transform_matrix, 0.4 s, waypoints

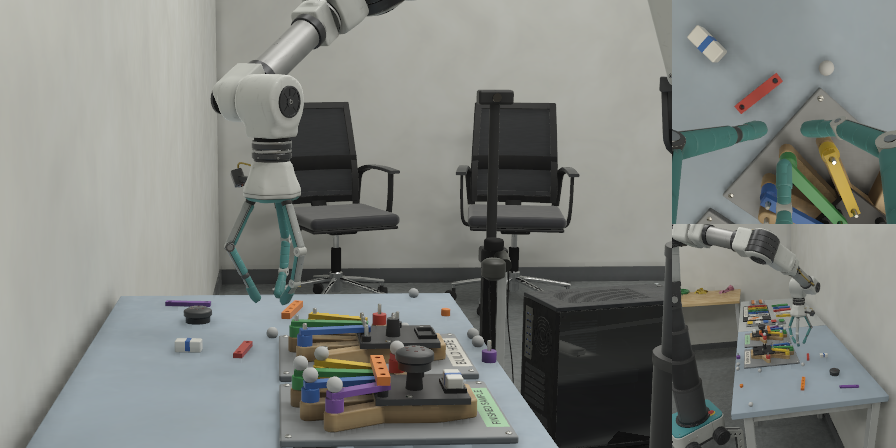R 450 -452 91, 0 0 -100, -91 41 0, 36, tips 0 -24 199, 21 12 200, -21 12 200. Base. Camera 1352 867 458, -60 -78 -16, -79 61 0
matrix: -0.407 -0.914 -0.003 0.450 -0.914 0.407 -0.002 -0.452 0.003 0.002 -1.000 0.091; gripper: 0.036; thumb: 0.000 -0.024 0.199; index: 0.021 0.012 0.200; middle: -0.021 0.012 0.200
base: 0.000 0.000 0.000

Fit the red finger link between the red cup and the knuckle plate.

matrix: -0.671 -0.741 0.000 0.479 -0.741 0.671 -0.003 -0.473 0.002 -0.002 -1.000 0.076; thumb: 0.000 -0.025 0.199; index: 0.021 0.012 0.199; middle: -0.022 0.012 0.200
